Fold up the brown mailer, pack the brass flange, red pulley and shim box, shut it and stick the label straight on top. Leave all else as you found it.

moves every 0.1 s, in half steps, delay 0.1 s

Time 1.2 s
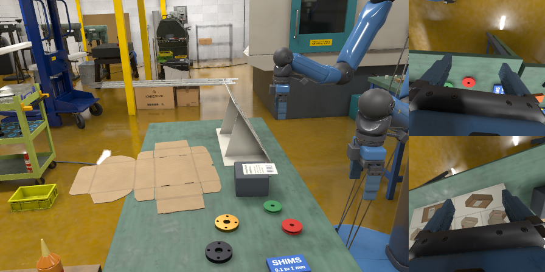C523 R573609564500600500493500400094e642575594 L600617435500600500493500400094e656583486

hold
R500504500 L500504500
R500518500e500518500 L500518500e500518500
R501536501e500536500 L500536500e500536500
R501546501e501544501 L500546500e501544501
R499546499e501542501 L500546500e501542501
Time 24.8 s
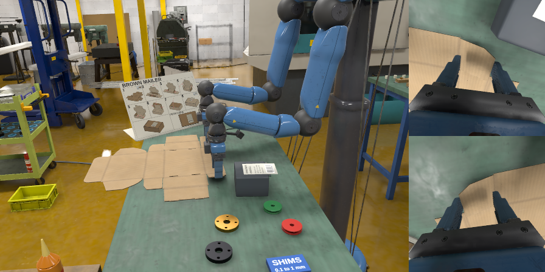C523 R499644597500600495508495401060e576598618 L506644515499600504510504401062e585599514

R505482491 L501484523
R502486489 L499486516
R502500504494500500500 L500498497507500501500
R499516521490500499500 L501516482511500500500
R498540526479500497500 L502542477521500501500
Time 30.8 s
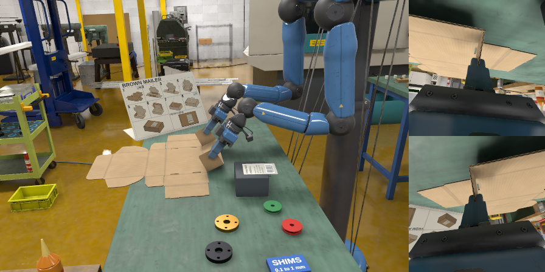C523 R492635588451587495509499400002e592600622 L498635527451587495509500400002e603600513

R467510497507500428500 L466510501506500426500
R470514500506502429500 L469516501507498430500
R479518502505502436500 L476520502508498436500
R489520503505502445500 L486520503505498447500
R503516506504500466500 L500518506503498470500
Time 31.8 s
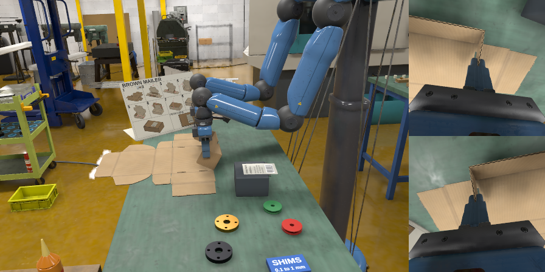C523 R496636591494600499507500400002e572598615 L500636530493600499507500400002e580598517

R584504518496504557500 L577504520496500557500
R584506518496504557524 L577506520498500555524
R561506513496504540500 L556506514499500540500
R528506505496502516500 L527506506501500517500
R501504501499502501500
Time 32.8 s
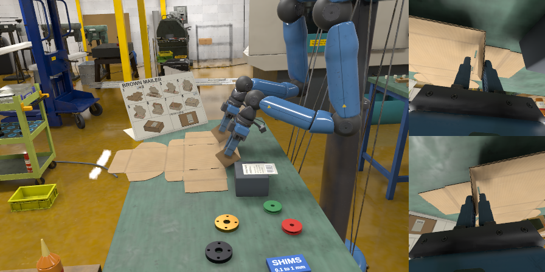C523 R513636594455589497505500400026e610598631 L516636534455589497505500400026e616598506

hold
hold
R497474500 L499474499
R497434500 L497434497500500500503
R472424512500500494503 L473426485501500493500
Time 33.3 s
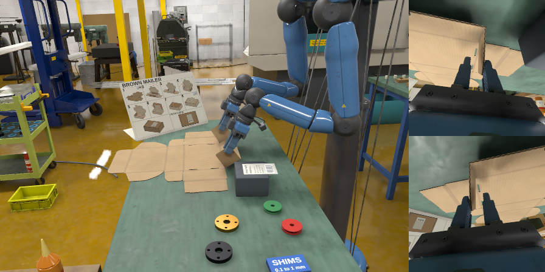C523 R512629594455589497505499400026e608598630 L516629533454589497505500400026e614598507

R436446531499500483514 L439448465504500484514
R400476543498500476500 L406476445505500477500
R376502551499498472525 L383500435505500472520
R370524543499498472500 L375522444503500470500
R376540521499500472500 L378538463505502472500
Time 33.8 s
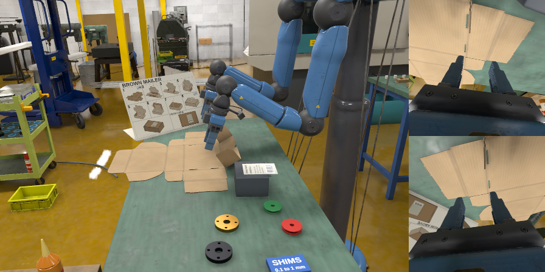C523 R486624605475597495506497400051e574598619 L490624520475597501505503400051e579598515

R391546508499500475509 L392546481505502474509
R411548499499500477500 L411548490505500477500
R425552496498500479500 L426552497503500479500
R450568495498500482500 L452568499502500483500
R476582497500500489500 L475582501502500489500
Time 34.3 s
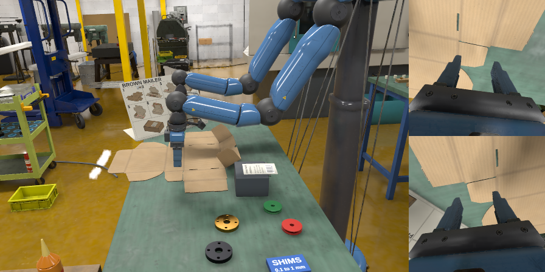C523 R462639606498600493505493400060e543586617 L467639517497600506505506400060e548586514

R494560497500500494500 L493560502500500494500
L503522503
hold
hold
hold
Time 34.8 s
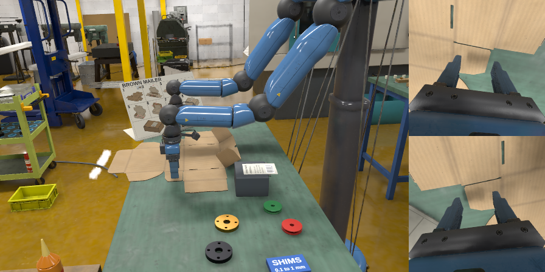C523 R461646606501600493505493400060e540584617 L466646517500600506506506400060e546584514

hold
R499504499 L497502500
R499502499 L497502500
R499500499 L499500501
hold
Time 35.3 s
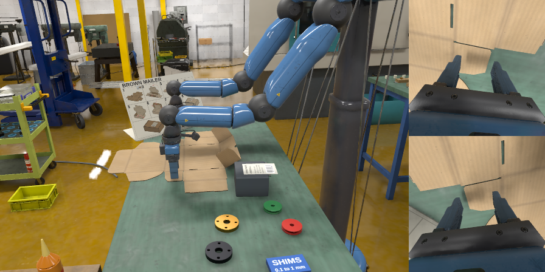C523 R461647605500600493505493400060e540584617 L466647517500600506506506400060e546584514

hold
hold
R496516499 L496518499
R490532496 L490532499
R491528497 L493528499
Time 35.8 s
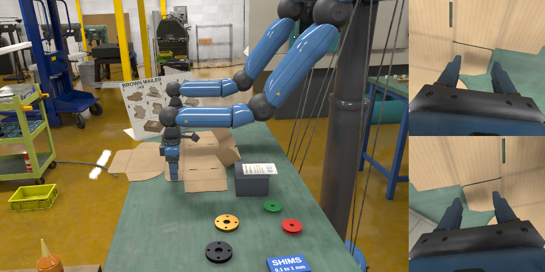C523 R460650605500600493505493400060e539583616 L465650517500600506506506400060e544583514

R496516499 L497516500
R501504496 L500506506
R501504490 L499504510
R501504487500498500500 L499502513
R499502486 L499502516503500500500
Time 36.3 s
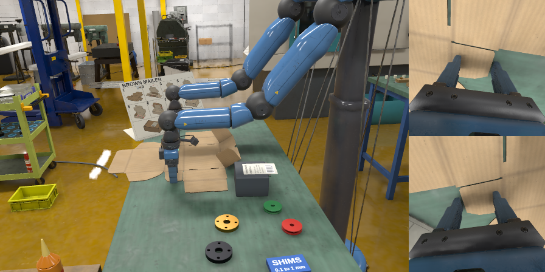C523 R460652604500600494505494400060e538583616 L464652518500600505506505400060e543582514

R500496489 L499496510
R500490492 L500490506
R500482492 L500482506
R503478491 L500478508
R502476489 L500476511
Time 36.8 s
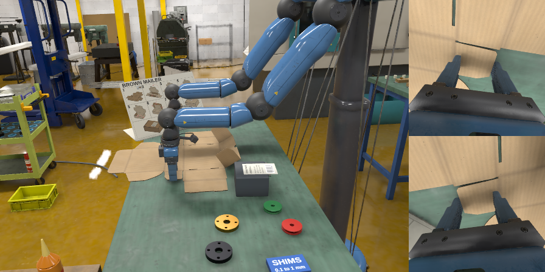C523 R460649603500600495505495400061e539583615 L464649519500600505506505400062e544583515

R502476489 L500476511
R501476487 L501476514
R501476484 L499476516
R501476482 L501478517
R501480484 L499480516
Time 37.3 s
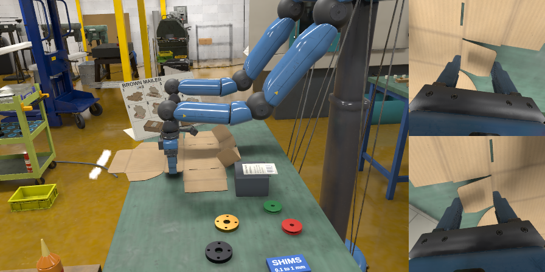C523 R460642601500600495505495400061e539583614 L464642521500600505506505400061e544583516

R499496501494500500500 L501496499506500500500
R499514518490500499500 L502516480510500501500
R499540524479500499500 L501542476521500501500
R499556518470500500500 L501554482528500502500
R499538510479500499500 L501536490520500502500
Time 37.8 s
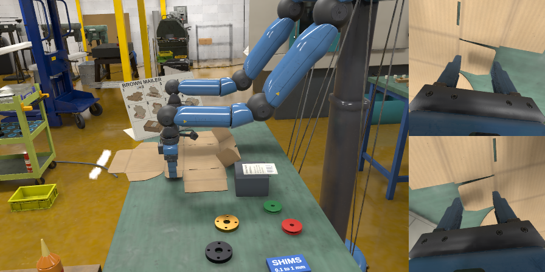C523 R460649604501598480505480402060e539583619 L464649518499598519506519402060e544583511

R500510503 L500512497
R500502500 L499502501501500501500
hold
hold
hold
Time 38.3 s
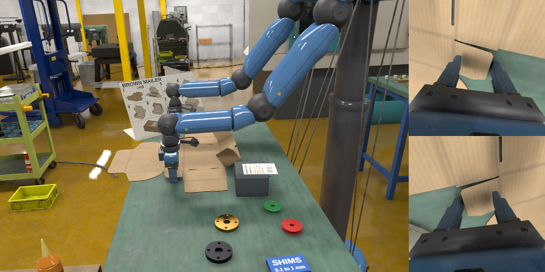C523 R460650605501597477505477403060e538583620 L464650517499597522506522403060e544583510

R500500492 L499500510
R499496486 L498496517
R498486485496500502500 L498486517504500501500
R500474489492500503500 L499474513507500504500
R502466486487500502500 L501466514512500505500
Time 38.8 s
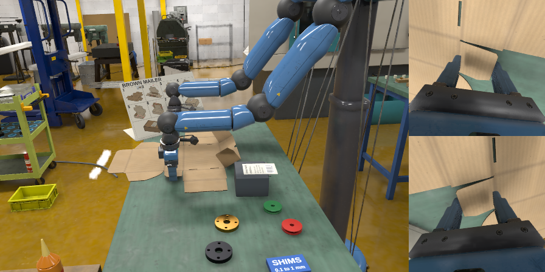C523 R459648602500597475505475403060e539584620 L464648520497597524506525403061e545584511

R502464483485500502500 L501464517514502505500
R503466479485500502500 L499466521516502504500
R503466473486500503500 L500466527516500504500
R502468469489498503500 L498468531513500504500
R502470466489498503500 L500470535510500504500
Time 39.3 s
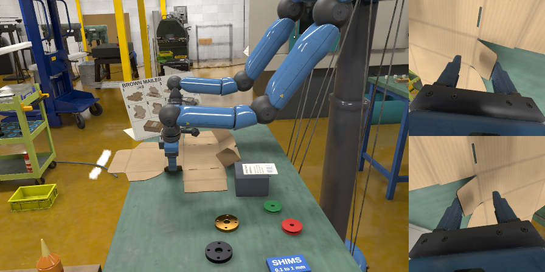C523 R460638596498593463507464407060e541585620 L464638526494593537504537407060e547585510

R501474460 L499474540
R504480457499500501497 L500480544501500501497
R504488452506500500500 L497488547494500500500
R504498452511502500500 L499500548490500499500
R503508453513502501494 L496510545487500499491
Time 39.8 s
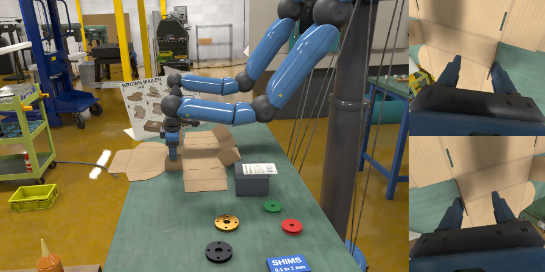C523 R461634584497594465507465406057e542585615 L463634538493593535504535406057e547585515

R503518459511500500487 L497518541487500499487
R502526466506500500500 L498524534
R500532473499500501500 L498530528501500501500
R502536480 L499536521
R502538486 L501538514
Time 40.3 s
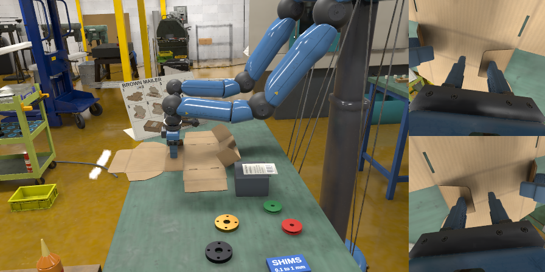C523 R461642575496595469507469405044e541584611 L463642547493595531504531405044e546584520

R501534493 L500534506
R499524499 L500526500
R500496503503500500500 L500496497497500500500
R500466508 L501466493496500499500
R499450518504500501500 L502448483496500499500
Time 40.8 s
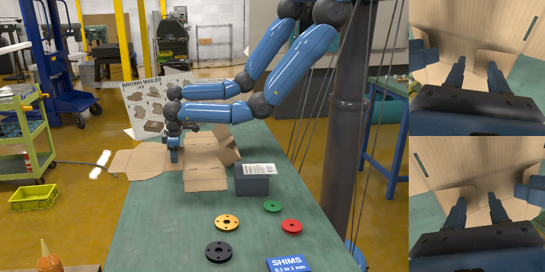C523 R461643575496595470507470405044e541584610 L463643547493595529504529404044e546584520

R500446533506500500500 L503446467496500499500
R499454548506500500500 L504454452494500500500
R496464560508500500504 L505464439492500500504
R500464568510500498500 L509464432491500497500
R507462575510500498508 L514462426490500496508
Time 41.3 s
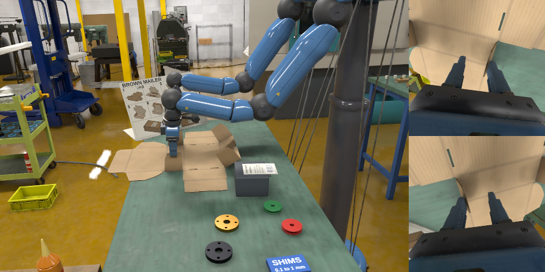C523 R461632587496597476507476403044e542585613 L464632535493597524504524403044e547585517

R524480591510500498500 L534480414490498496500
R543500606508500497504 L556500402490500496507
R555512617511502497500 L570512390490500496500
R561520617511502497504 L574520391490500496504
R568544594511500497500 L578544414490500496500
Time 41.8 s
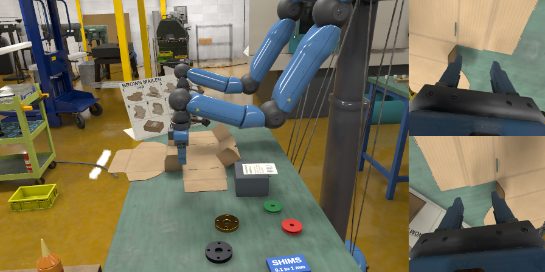C523 R472631618498599485505486401060e551591623 L478631506496599514505514401060e558591508

R570564565511500497500 L577564443490500496500
R567572540511500497500 L570572469490500496500
R556566522510500498500 L557566485490500496500
R533540509 L535540495
R510514501 L511514500
